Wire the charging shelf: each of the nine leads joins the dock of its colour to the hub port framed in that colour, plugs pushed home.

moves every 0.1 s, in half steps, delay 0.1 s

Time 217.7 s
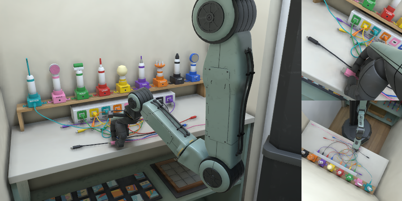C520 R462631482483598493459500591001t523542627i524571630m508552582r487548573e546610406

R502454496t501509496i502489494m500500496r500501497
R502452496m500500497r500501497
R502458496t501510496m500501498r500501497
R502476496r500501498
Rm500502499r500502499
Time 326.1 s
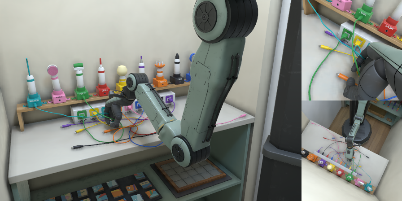C520 R451627512479597487448500585008t522538629i523577631m508552590r487548579e527607431

R495524496500502500500
R499520498500502500500m500501500
R500516500i500498500
R500510500
R500510500
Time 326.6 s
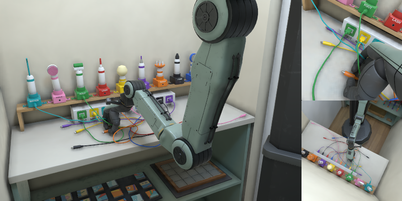C520 R450633511479597488449500586008t522538629i523576631m508553590r487548579e528608429

R500510500
R502508499
hold
R500508500t499499501
Rt499501501i500496500
Rt499503500i500495500m500499500
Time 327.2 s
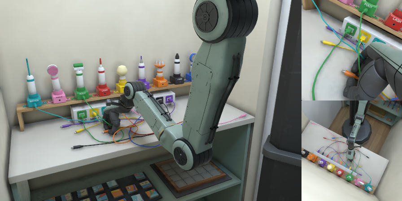C520 R450633511478597488449499586007t523538628i524575630m508553590r487548579e529608428

Ri500500501
Ri500501500
Rt500502501i500502500
Rt500502501
Rt500503501
hold
Rt499503501
hold
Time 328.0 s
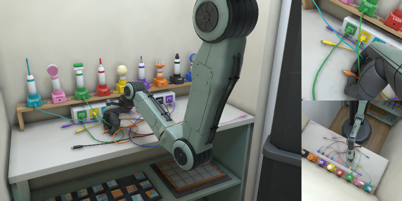C520 R450634511479597488449499586001t523542628i524574630m508552590r487548579e529608428

Rt499502501
Rt499502501
hold
hold
Rt500502500
hold
